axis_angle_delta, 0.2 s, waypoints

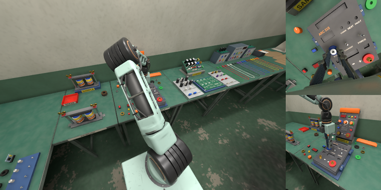R 561 -129 91, -1 1 -100, -33 -94 0, 25. Base. Camera -6 105 682, 64 -26 -72, -37 -93 0

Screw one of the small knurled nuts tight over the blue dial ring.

position: -0.1 -0.2 -0.1; rotation: 0.00 0.00 1.00 12.0; gripper: 3.4
